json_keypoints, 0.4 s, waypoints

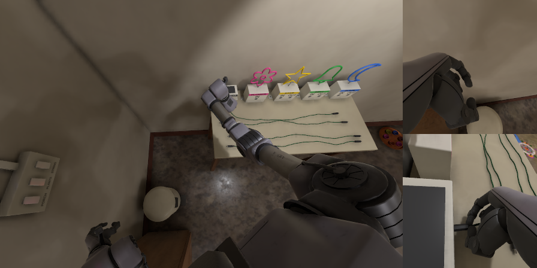R 501 -467 33, 35 -12 -93, -86 -43 -27, 0, tips 13 41 107, 21 54 111, 5 45 63, -12 43 56, -28 40 51. L 333 324 138, 31 -33 -89, -40 -90 19, 10, tips 15 -29 109, 22 -64 109, 5 -44 74, -11 -40 67, -27 -38 60. Base. Head -38 69. Camera 204 -35 827, 29 -22 -93, -62 -79 0
{"right": {"points": [459.5, -453.1, 145.0, 509.7, -462.6, 36.0, 492.5, -471.3, 30.6], "thumb": [13.4, 40.8, 106.9], "index": [21.4, 53.6, 110.5], "middle": [5.0, 44.9, 62.6], "ring": [-11.8, 42.9, 55.6], "little": [-27.7, 39.8, 50.9]}, "left": {"points": [295.8, 363.2, 244.5, 327.5, 310.6, 140.4, 339.2, 337.1, 134.7], "thumb": [15.1, -29.0, 108.7], "index": [22.4, -63.6, 109.2], "middle": [5.0, -43.6, 74.4], "ring": [-11.3, -40.3, 66.5], "little": [-27.1, -37.7, 59.8]}, "base": [0.0, 0.0, 0.000], "head": [-0.664, 1.200]}

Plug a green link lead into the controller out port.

{"right": {"points": [458.4, -451.2, 145.8, 509.1, -460.7, 37.0, 491.2, -469.7, 31.4], "thumb": [15.3, 31.4, 108.0], "index": [22.4, 61.2, 108.7], "middle": [5.0, 41.8, 72.0], "ring": [-11.7, 40.6, 65.0], "little": [-26.7, 37.8, 58.1]}, "left": {"points": [295.8, 363.5, 244.5, 327.4, 310.6, 140.4, 339.3, 337.5, 134.6], "thumb": [15.0, -29.0, 108.7], "index": [22.3, -63.7, 109.3], "middle": [5.0, -43.4, 74.9], "ring": [-11.3, -40.9, 66.2], "little": [-27.0, -37.5, 60.2]}, "base": [-0.2, 0.1, 0.000]}
